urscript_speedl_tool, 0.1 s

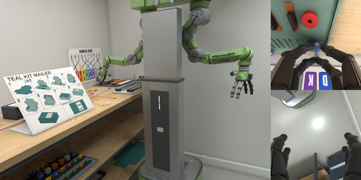R 664 333 1206, 0 100 0, 87 0 50, 126, tips 18 -74 147, 18 74 147, -18 74 147, -18 -74 147. L -381 324 1937, -47 85 24, -46 0 -89, 11, tips 19 16 146, 18 -11 146, -18 -5 145, -18 4 146. Base. Camera 370, -1 22 98, 100 5 0

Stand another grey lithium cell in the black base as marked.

speedl(in_tool([0.000, 0.000, 0.000, 0.00, 0.00, 0.00]), a=5) # right
rq_move(0) # right
set_thumb([0.000, 0.000, 0.000]) # right
set_index([0.000, 0.000, 0.000]) # right
set_middle([0.000, 0.000, 0.000]) # right
set_ring([0.000, 0.000, 0.000]) # right
speedl(in_tool([-0.018, -0.002, -0.018, 0.00, 0.00, 0.00]), a=5) # left
rq_move(255) # left
set_thumb([0.006, 0.011, 0.011]) # left
set_index([0.000, -0.021, 0.011]) # left
set_middle([0.000, -0.021, 0.011]) # left
set_ring([0.000, 0.031, 0.011]) # left
set_base([0.000, 0.000, 0.00])
